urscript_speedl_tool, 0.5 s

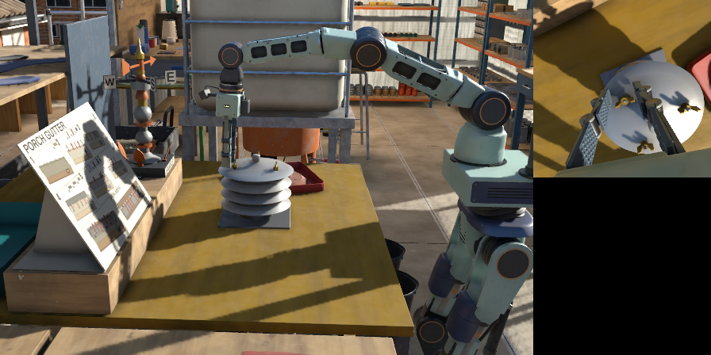R -101 484 1653, -5 100 0, 16 1 99, 41. Base. Camera 1548, 0 31 95, 100 -1 0

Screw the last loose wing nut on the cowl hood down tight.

speedl(in_tool([0.011, 0.000, 0.000, 0.00, 0.01, 0.00]), a=5)
rq_move(253)
set_base([0.000, 0.000, 0.000])
